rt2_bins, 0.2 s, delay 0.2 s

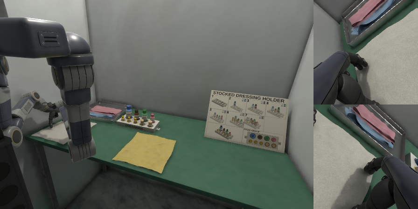R 369 93 25, -1 6 -100, 100 7 0, 82, tips 15 -1 125, 23 95 125, 6 96 126, -10 40 66, -22 39 59. L 375 289 26, 1 0 -100, -100 0 -1, 82, tips 15 2 125, 24 -95 126, 7 -95 125, -10 -40 66, -21 -39 59. Base. Camera -319 -621 541, 89 29 -36, 32 -95 3

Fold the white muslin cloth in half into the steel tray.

0 128 128 124 128 128 128 37 128 128 128 128 128 128 128 128 128 128 128 128 128 128 128 128 128 124 128 128 128 36 128 128 128 128 128 128 128 128 128 128 128 128 128 128 128 128 128 128
